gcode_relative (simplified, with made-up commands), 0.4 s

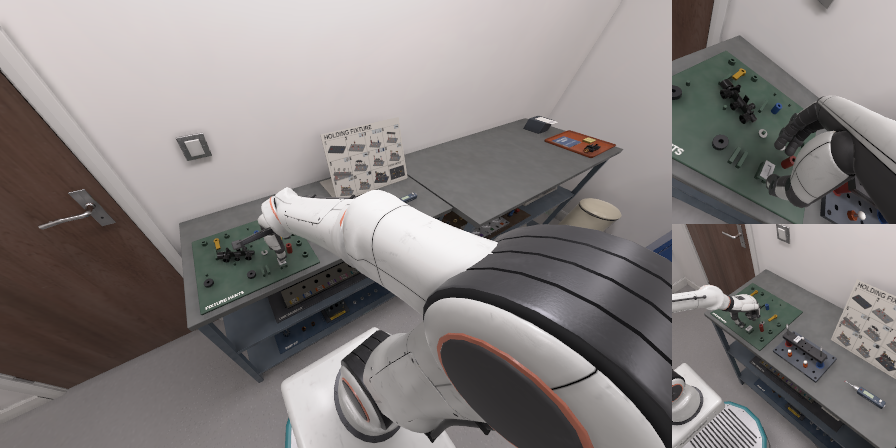R 501 66 91, 0 0 -100, 100 1 0, 43, tips 21 34 177, 34 98 178, 9 99 178, -14 57 94, -31 55 85. Base. Head -28 45. Camera 12 118 657, 63 -34 -70, -47 -88 0

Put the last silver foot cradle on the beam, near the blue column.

G91 G1 X-0.2 Y-0.3 Z-3.4 A0.0 B0.0 C0.0 S43.1
